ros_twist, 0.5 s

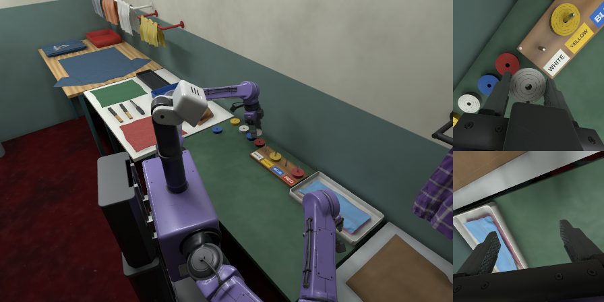R 442 -244 113, 33 9 -94, -94 -9 -34, 93. L 488 354 107, 14 -14 -98, -69 -72 0, 52. Base. Camera -2 -633 887, 25 73 -63, 94 -35 -3

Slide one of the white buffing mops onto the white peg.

right_twist: {linear: {x: 0.000, y: 0.000, z: 0.000}, angular: {x: 0.00, y: 0.00, z: 0.00}}
right_gripper: {position: 0.093}
left_twist: {linear: {x: 0.034, y: -0.066, z: -0.023}, angular: {x: 0.00, y: 0.00, z: 0.00}}
left_gripper: {position: 0.052}
cmd_vel: {linear: {x: 0.000, y: 0.000}, angular: {z: 0.000}}
